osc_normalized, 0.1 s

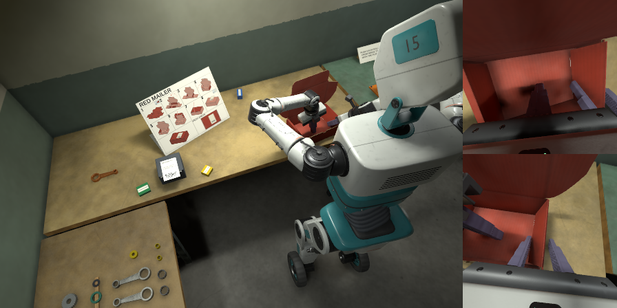R 482 -98 831, 56 13 -82, 21 -98 -1, 46. L 467 19 815, 6 -25 -97, 20 -95 25, 0. Base. Camera -380 553 1895, 60 -6 -80, -20 -98 -7

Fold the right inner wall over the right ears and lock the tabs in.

[0.000, 0.000, -0.004, 0.000, 0.000, 0.000, 0.29, 0.000, 0.000, 0.000, 0.000, 0.000, 0.000, 1.00, 0.000, 0.000, 0.000]
